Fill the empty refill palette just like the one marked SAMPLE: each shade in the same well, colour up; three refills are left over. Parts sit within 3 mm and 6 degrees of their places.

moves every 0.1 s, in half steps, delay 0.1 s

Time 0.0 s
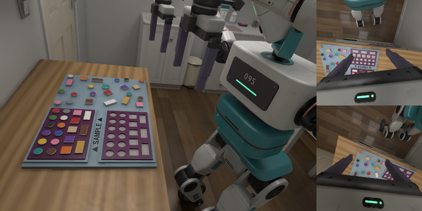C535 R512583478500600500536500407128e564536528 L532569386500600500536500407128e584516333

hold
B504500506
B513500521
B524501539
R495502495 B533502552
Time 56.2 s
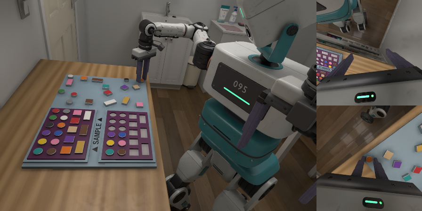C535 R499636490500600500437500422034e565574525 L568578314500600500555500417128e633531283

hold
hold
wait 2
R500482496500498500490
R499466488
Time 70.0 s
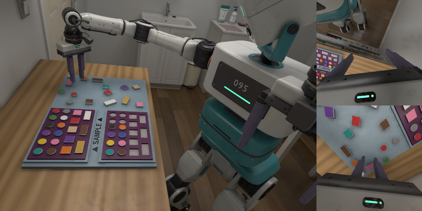C535 R426628461501600500438500422034e494574489 L568578314500600500555500417128e633531282

R445506565
R456510550
R472510533
R485508517
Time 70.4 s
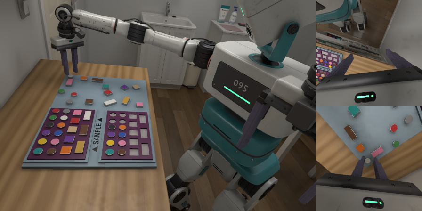C535 R415630476501600499438500422034e489572478 L568578314500600500555500417128e633531282

R492504506
hold
hold
hold
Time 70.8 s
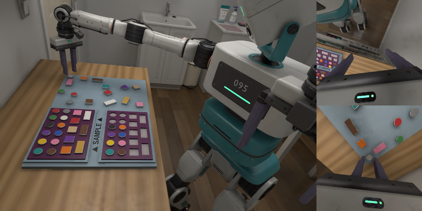C535 R413631478500600500438500422034e488571475 L568578314500600500555500417128e633531282

R498516498
R500530498500502500500
R500526500
R500514502500500500483
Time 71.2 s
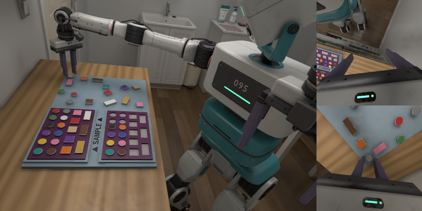C535 R413633478500600500438500422034e488573476 L568578314500600500555500417128e633531282

R500506500
hold
hold
hold
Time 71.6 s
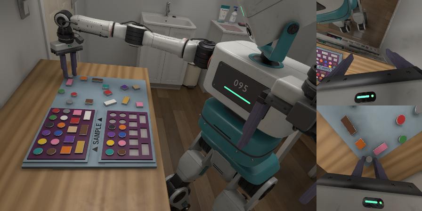C535 R413636478500600500437500422027e488574475 L568578314500600500555500417128e633531282

hold
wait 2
R504484498500498500490
R510466492
R525464475
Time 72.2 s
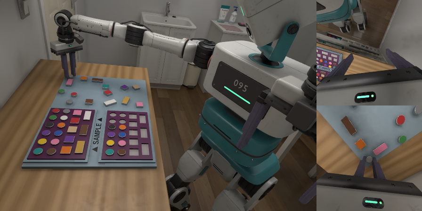C535 R413635478500600500438500422025e488573476 L568578314500600500555500417128e633531282

R542470458
R559480443498500500500
R573490428
R580496420
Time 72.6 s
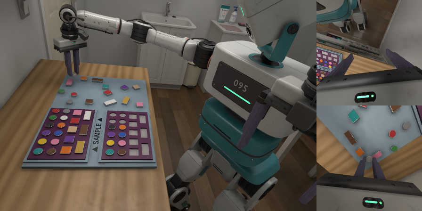C535 R421628469499600501438500421024e494573488 L568578314500600500555500417128e633531282

R582496420
R580496420
R580498420
R580500420
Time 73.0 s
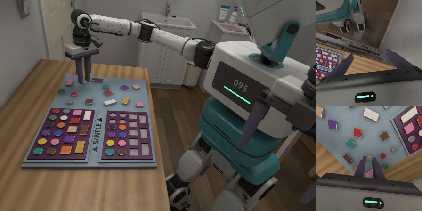C535 R439627452499600500438499421024e499575495 L568578314500600500555500417128e633531282

R580500418e498496496 Le500500502
R580502418e490496490
R578502418e485500483
R580504420e481502475
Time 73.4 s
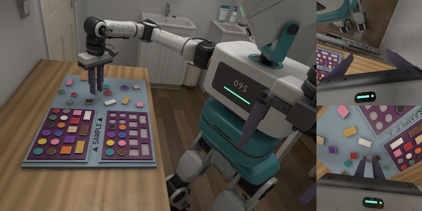C535 R456627435499600500438500422024e499574495 L568578314500600500555500417128e633531283

R580504420e479502471
R578504420e474500461
R576504420e470500453
R569508431e474500453
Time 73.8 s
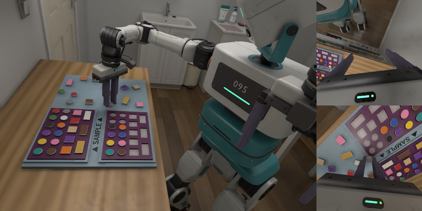C535 R473628418499600500438500422024e494575489 L568578314500600500555500417128e633531283

R555512445
R536518466
R517522483
R506516494
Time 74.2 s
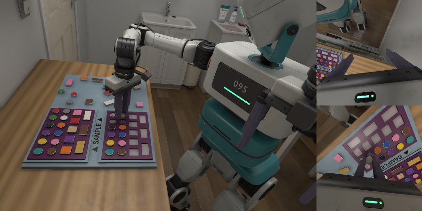C535 R485631406499600500438500422024e490575480 L568578314500600500555500417128e633531283

hold
hold
hold
R498508500
R498514500
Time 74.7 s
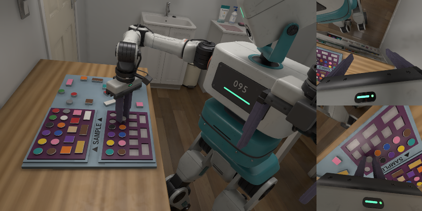C535 R486633405500600500438500421024e490576480 L568578314500600500555500417128e633531283

R500512500
hold
hold
hold
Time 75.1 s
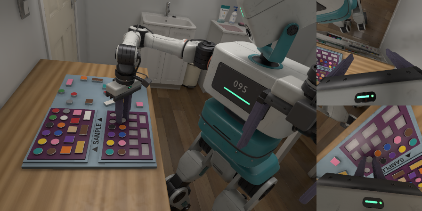C535 R486635405500600500438500421024e490577480 L568578314500600500555500417128e633531283

R500500500500500500510
R500500500500500500506
hold
hold
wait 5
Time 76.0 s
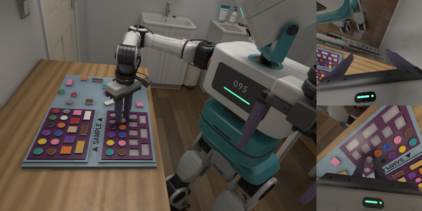C535 R486635405500600500438500421030e490577480 L568578314500600500555500417128e633531283

hold
R500482500
R496468502500500500504
R475468513
R449478528
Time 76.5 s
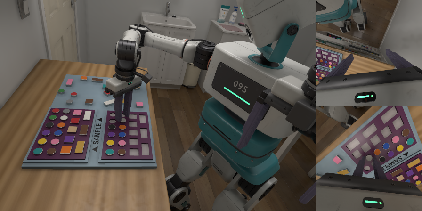C535 R485631405500600499438499421030e490576480 L568578314500600500555500417128e633531283

R428488539
R416492544
R412494548
R412496548
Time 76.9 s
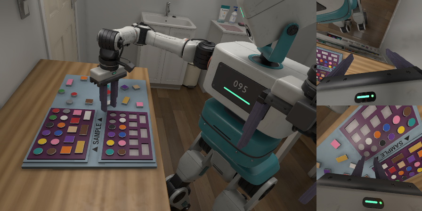C535 R469628414500600499438500421034e492575484 L568578314500600500555500417128e633531283

R412498548
R412500548
R412500546
R412502546
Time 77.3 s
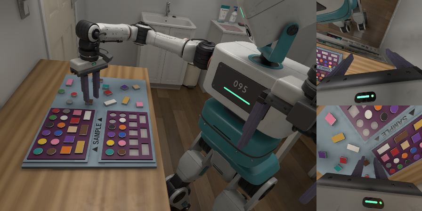C535 R450627425501600499438500422034e492575486 L568578314500600500555500417128e633531283

R412502546e489490481 Le500502500
R412504546
R410504546
R414506546
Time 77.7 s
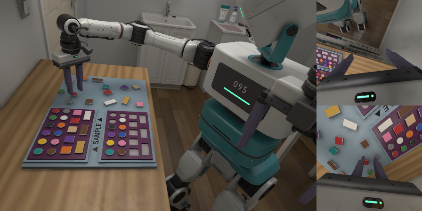C535 R431628436501600499438500421034e490574481 L568578314500600500555500417128e633531283

R426510538
R441512529
R461512518
R476508509
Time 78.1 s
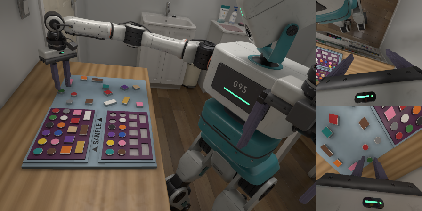C535 R416630444501600499438500422034e486573471 L568578314500600500555500417128e633531283

R490504502
R496502500
hold
hold
R498514500500502500500
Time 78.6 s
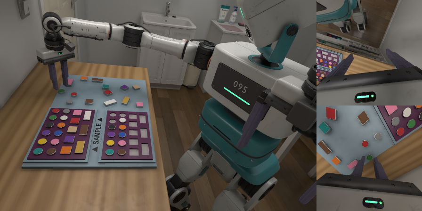C535 R414631444500600500438500421034e485573468 L568578314500600500555500417128e633531283

R498528500
R500526500500502500500
R500516500500500500482
R500506500
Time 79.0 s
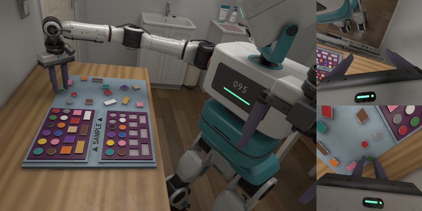C535 R414635444500600500437500422034e485575468 L567578314500600500555500417128e633531283

hold
hold
hold
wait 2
R504482498
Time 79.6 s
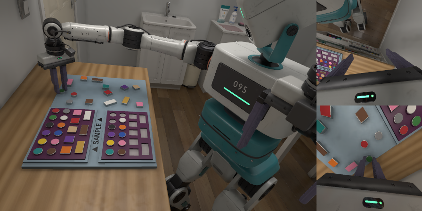C535 R414636444500600500437500422025e485575468 L568578314500600500555500417128e633531283

R510466494
R529462481
R553470467
R572480455
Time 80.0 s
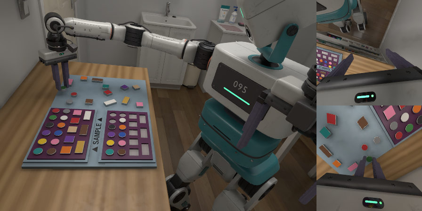C535 R419630441499600500437500422025e486573471 L568578314500600500555500417128e633531283

R584490448
R587496444
R589496444
R589498444
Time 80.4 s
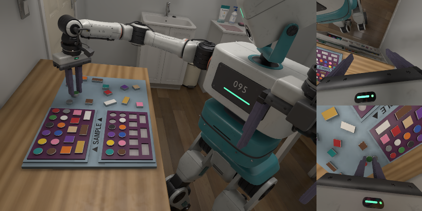C535 R434628432499600500437499422025e490574481 L568578314500600500555500417128e633531283

R589500442
R589504442
R589504442e496498496
R587506442e493496488
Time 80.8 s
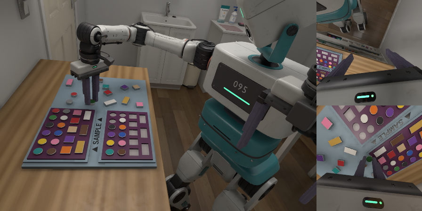C535 R456628418499600500437500422025e491575483 L568578314500600500555500417128e633531283

R585506444
R574510452
R558514461
R535520476
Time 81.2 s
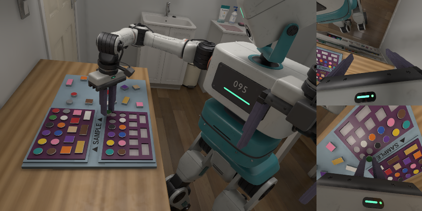C535 R472629407499600500437500422025e489575480 L568578314500600500555500417128e633531283

R516522489
R506514498
hold
R500500500
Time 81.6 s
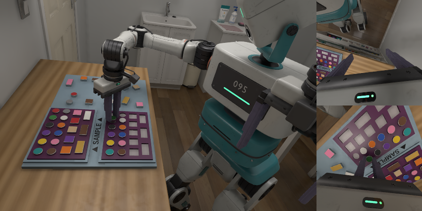C535 R476633405500600500437500422025e489576478 L568578314500600500555500417128e633531283

hold
hold
R498508500
R498514500
R500512500
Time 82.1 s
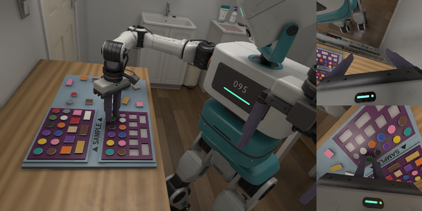C535 R476634405500600500437500422025e489577478 L568578314500600500555500417128e633531283

R500504500
hold
hold
R500500500500500500510
R500500500500500500506
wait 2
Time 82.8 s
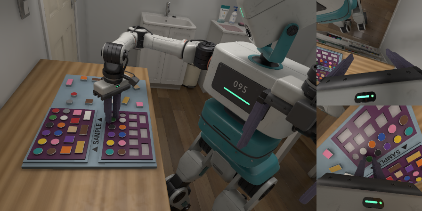C535 R476635405500600500437500422025e489577478 L568578314500600500555500417128e633531283

hold
hold
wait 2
R500482500
R496468502500500500503
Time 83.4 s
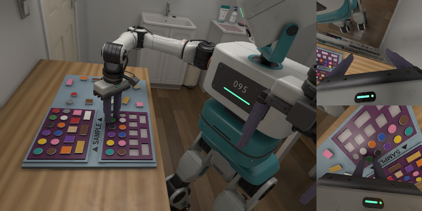C535 R476635405500600500437500422031e489577478 L568578314500600500555500417128e633531283

R471468513
R443478527
R422486538
R408492544
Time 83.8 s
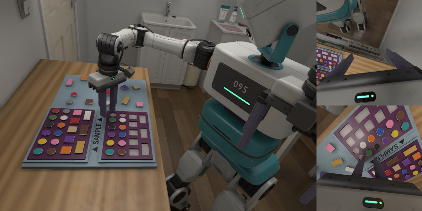C535 R470629408500600500437500422034e489575479 L568578314500600500555500417128e633531283

R404496545
R402500545
R402502545502498502500
R404506545
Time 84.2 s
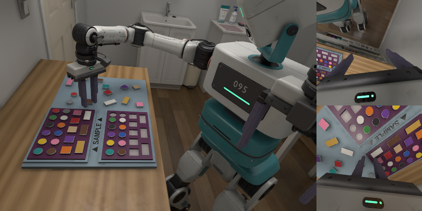C535 R452628416501600499437500422034e489575479 L568578314500600500555500417128e633531283

R418510538
R435514531
R457512520
R476510509
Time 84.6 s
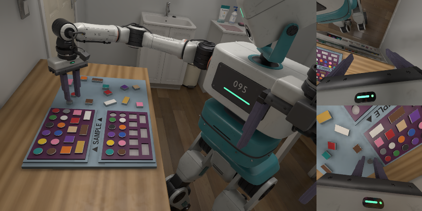C535 R432630426501600500438501422034e487575474 L568578314500600500555500417128e633531283

R490506502
hold
hold
hold
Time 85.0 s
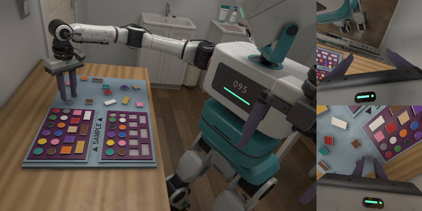C535 R429631427500600500438500421034e487575473 L568578314500600500555500417128e633531283

R500516500500502500500
R500528500
R500526500e502500506
R500516500500500500483e504498506
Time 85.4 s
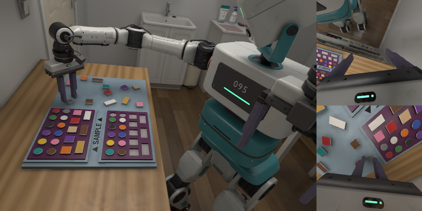C535 R429634427500600500437500422034e487576473 L568578314500600500555500417128e633531283

hold
R500502500
R500500500500498500500
R500500500
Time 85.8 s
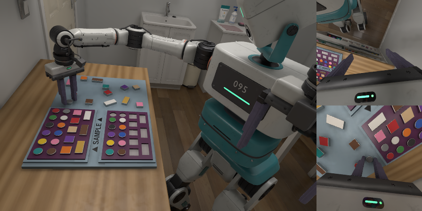C535 R429636427500600500437500422031e487576474 L568578314500600500555500417128e633531283

hold
hold
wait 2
R504482500
R510466498
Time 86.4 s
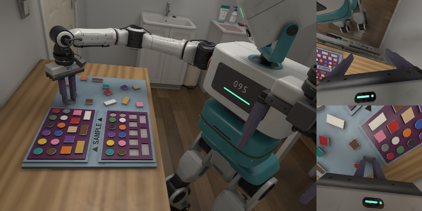C535 R429636427500600500438500421025e487576474 L568578314500600500555500417128e633531283

R532462492
R557470487
R577480484
R589490482
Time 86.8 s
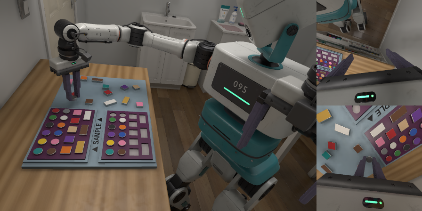C535 R435629426499600500438500421025e488574477 L568578314500600500555500417128e633531283

R593496482
R595498479
R595500479
R595504479
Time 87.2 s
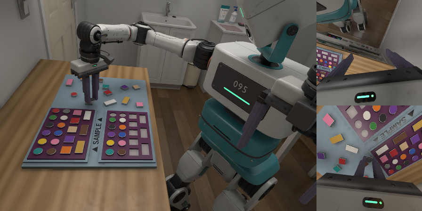C535 R455627421499600500438500421025e492575485 L568578314500600500555500417128e633531283

R595506479
R593506480
R581510482
R563514487
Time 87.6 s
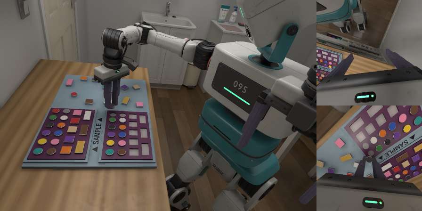C535 R473628418499600500438500421025e494575488 L568578314500600500555500417128e633531283

R538520492
R518522495
R506514498
hold
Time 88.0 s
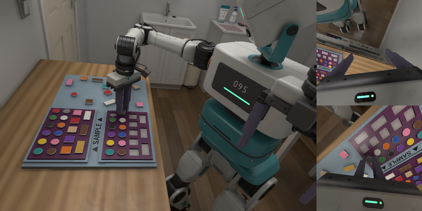C535 R485632415500600500438500421025e494576489 L568578314500600500555500417128e633531283

hold
R500508500
R500516500
hold
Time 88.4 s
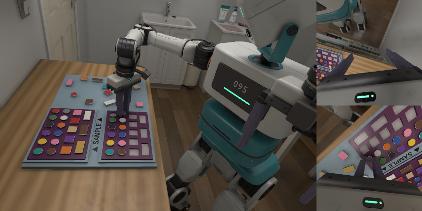C535 R485633415500600500438500421025e494577489 L568578314500600500555500417128e633531283

hold
R500500500
hold
R500500500500500500510
R500500500500500500506
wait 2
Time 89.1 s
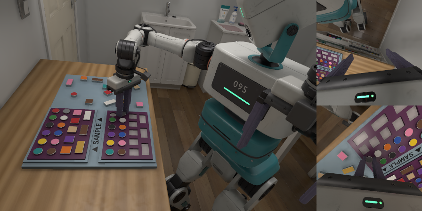C535 R485635415500600500438500421025e494577489 L568578314500600500555500417128e633531283

hold
hold
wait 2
R500484500
R496468502500500500503
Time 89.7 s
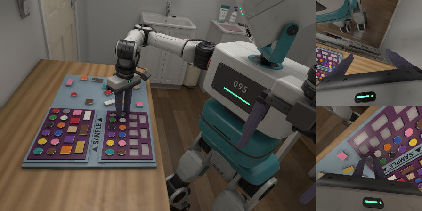C535 R485635415500600500438500421031e494577489 L568578314500600500555500417128e633531283

R471468513
R445478527e507488514
R424486536
R410492540
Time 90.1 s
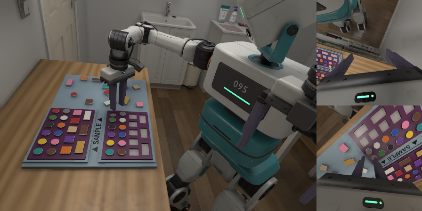C535 R477628419500600500438500421034e495575490 L568578314500600500555500417128e633531283

R406496543
R406498545
R406500545
R406502543
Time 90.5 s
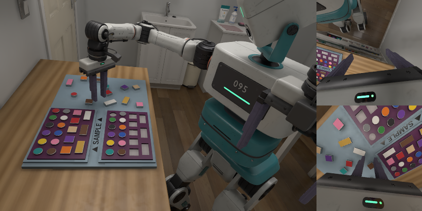C535 R456627429501600500438501421034e496575491 L568578314500600500555500417128e633531283

R404504543
R406506541
R420510536
R435514527
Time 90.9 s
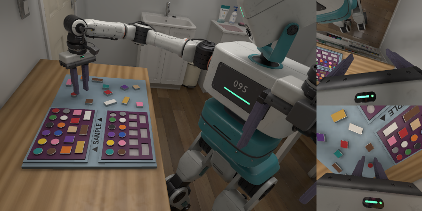C535 R436628438501600500438501422034e493575486 L568578314500600500555500417128e633531283

R459514518
R478510509
R490506502
hold
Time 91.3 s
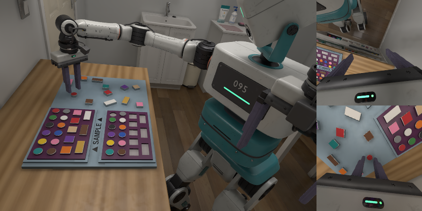C535 R429631441501600500438500421034e490575482 L568578314500600500555500417128e633531283

hold
hold
R500516500500502500500
R500528500
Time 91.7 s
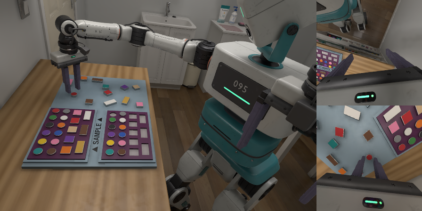C535 R428631441500600500438500422034e490575482 L568578314500600500555500417128e633531283

R500526500500502500500
R500514500500500502483
R500506500
hold
